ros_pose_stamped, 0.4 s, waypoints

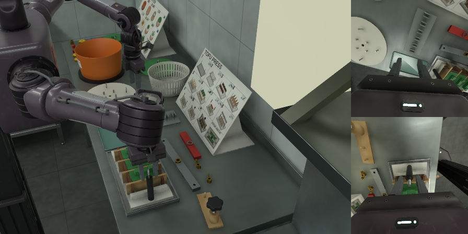R 344 -198 139, 0 0 -100, -100 0 0, 34. L 439 280 205, 0 0 -100, 24 -97 0, 42. Base. Camera 124 -1076 1008, 28 77 -58, 94 -35 -2
right_pose: {position: {x: 0.3442, y: -0.1983, z: 0.1394}, orientation: {x: -0.706, y: 0.709, z: -0.002, w: 0.001}}
right_gripper: {position: 0.0340}
left_pose: {position: {x: 0.4391, y: 0.2800, z: 0.2052}, orientation: {x: 0.993, y: 0.120, z: 0.000, w: 0.001}}
left_gripper: {position: 0.0424}
base: {forward: 0.0000, left: 0.0000, turn_left: 0.000}

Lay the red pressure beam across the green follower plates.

right_pose: {position: {x: 0.3593, y: -0.2147, z: 0.2094}, orientation: {x: -0.819, y: 0.573, z: -0.001, w: 0.000}}
left_pose: {position: {x: 0.4962, y: 0.2049, z: 0.1552}, orientation: {x: 0.939, y: 0.343, z: 0.001, w: 0.000}}
base: {forward: 0.0001, left: 0.0000, turn_left: 0.000}
